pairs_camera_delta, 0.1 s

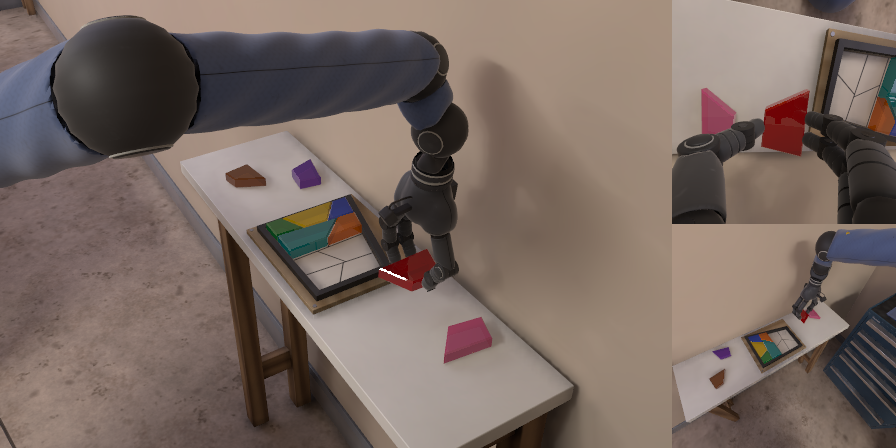R 127 65 1157, -4 73 68, -52 -60 61, 50, tips 0 -36 176, 15 36 178, -15 36 178. Base. Camera 820, -3 -82 -58

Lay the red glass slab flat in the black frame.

position x=-28 y=-24 z=+35 rotation rx=+1.8 ry=-0.5 rz=+0.6 grip=-15 thumb thumb_x=+0 thumb_y=+24 thumb_z=-7 index index_x=+0 index_y=-19 index_z=-5 middle middle_x=+0 middle_y=-19 middle_z=-5 | base forward=+0 left=+0 turn_left=+0.0
